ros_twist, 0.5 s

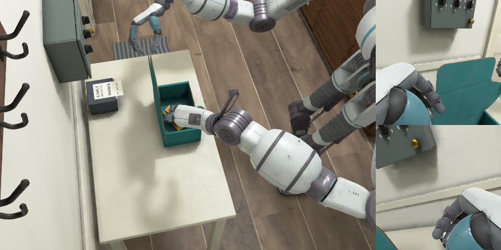R 790 -76 238, -5 78 -62, 100 6 0, 28, tips 22 33 153, 30 82 155, 6 83 154. L 666 229 247, 9 -60 -80, -99 4 -14, 28, tips 22 -34 153, 30 -82 154, 6 -82 155. Base. Camera 713 953 1331, -4 -53 -85, -100 6 1

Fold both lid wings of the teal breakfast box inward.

right_twist: {linear: {x: 0.000, y: 0.000, z: 0.000}, angular: {x: 0.00, y: 0.00, z: 0.00}}
right_gripper: {position: 0.028}
right_thumb: {thumb_x: 0.000, thumb_y: 0.000, thumb_z: 0.000}
right_index: {index_x: 0.000, index_y: 0.000, index_z: 0.000}
right_middle: {middle_x: 0.000, middle_y: 0.000, middle_z: 0.000}
left_twist: {linear: {x: 0.109, y: 0.119, z: -0.008}, angular: {x: -0.45, y: 0.18, z: 0.40}}
left_gripper: {position: 0.028}
left_thumb: {thumb_x: 0.000, thumb_y: 0.000, thumb_z: 0.000}
left_index: {index_x: 0.000, index_y: 0.000, index_z: 0.000}
left_middle: {middle_x: 0.000, middle_y: 0.000, middle_z: -0.002}
cmd_vel: {linear: {x: 0.000, y: 0.000}, angular: {z: 0.000}}
